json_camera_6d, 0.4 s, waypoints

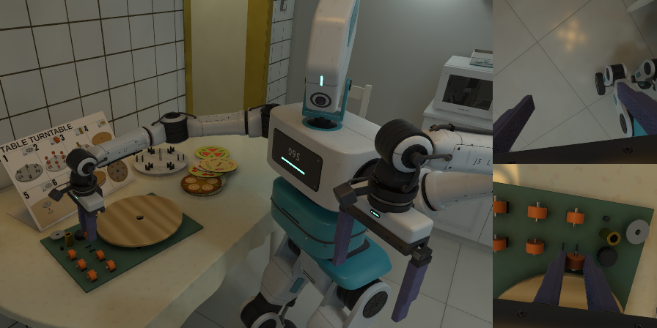R -475 209 1175, -15 83 54, -72 -47 52, 27. L 205 203 661, -5 88 47, -50 -43 75, 128. Base. Camera 820, 5 -88 -47
{"right": {"position": [-0.475, 0.209, 1.175], "rotation": [-0.683, 0.312, -0.660, -0.715, -0.469, 0.518], "gripper": 0.027}, "left": {"position": [0.205, 0.203, 0.661], "rotation": [-0.866, 0.199, -0.460, -0.498, -0.426, 0.755], "gripper": 0.128}, "base": [0.000, 0.000, 0.000]}

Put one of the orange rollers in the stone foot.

{"right": {"position": [-0.457, 0.129, 1.232], "rotation": [-0.640, 0.331, -0.693, -0.751, -0.461, 0.473], "gripper": 0.018}, "left": {"position": [0.205, 0.203, 0.661], "rotation": [-0.866, 0.198, -0.460, -0.498, -0.426, 0.755], "gripper": 0.128}, "base": [0.000, 0.000, 0.000]}
